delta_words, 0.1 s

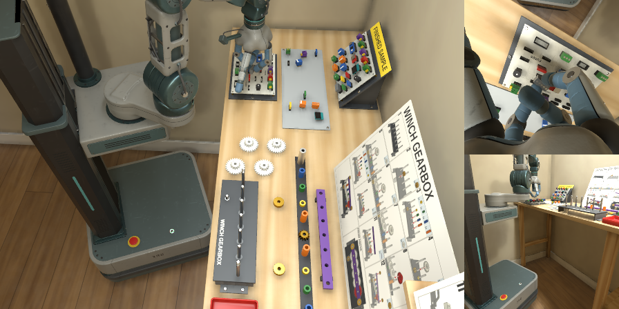R 59 851 972, 1 100 1, 36 -1 93, 84, tips 0 -126 136, 13 0 156, 0 -23 110, -13 0 156. Base. Camera 1725, -1 81 59, 100 1 0

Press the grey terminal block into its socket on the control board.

R left 28 near 12 tipnear 1 ccw 9t500500500i485500492m500500500r515500492 B500500500
